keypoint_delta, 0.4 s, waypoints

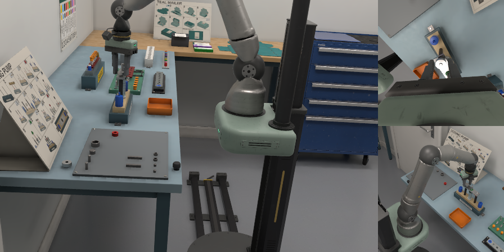R -222 427 1569, 0 100 0, -93 0 37, 35. Base. Camera 598, 3 37 93, 100 -7 0

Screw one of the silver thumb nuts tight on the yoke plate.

R500500500496500550505500450 B500500500
